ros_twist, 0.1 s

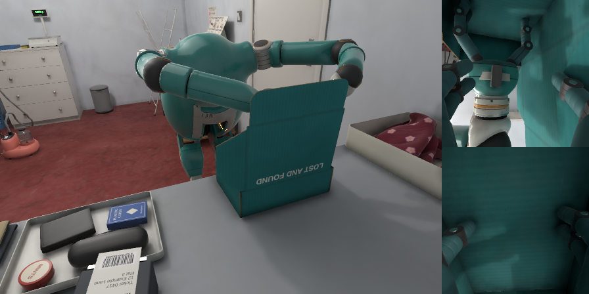R 596 -20 798, -1 0 -100, -100 1 1, 95, tips 0 -56 145, 12 56 146, -12 56 146. L 614 62 924, 20 -79 -58, 97 25 0, 90, tips 0 52 146, 12 -56 147, -12 -56 147. Base. Camera 1148 -336 1238, -84 29 -46, 34 94 -4

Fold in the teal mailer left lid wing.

right_twist: {linear: {x: 0.000, y: 0.000, z: 0.000}, angular: {x: 0.00, y: 0.00, z: 0.00}}
right_gripper: {position: 0.097}
right_thumb: {thumb_x: 0.000, thumb_y: 0.000, thumb_z: 0.000}
right_index: {index_x: 0.000, index_y: 0.000, index_z: 0.000}
right_middle: {middle_x: 0.000, middle_y: 0.000, middle_z: 0.000}
left_twist: {linear: {x: 0.040, y: 0.000, z: -0.001}, angular: {x: 0.00, y: 0.00, z: 0.00}}
left_gripper: {position: 0.093}
left_thumb: {thumb_x: 0.000, thumb_y: 0.017, thumb_z: -0.002}
left_index: {index_x: 0.000, index_y: 0.000, index_z: 0.000}
left_middle: {middle_x: 0.000, middle_y: 0.000, middle_z: 0.000}
cmd_vel: {linear: {x: 0.000, y: 0.000}, angular: {z: 0.00}}
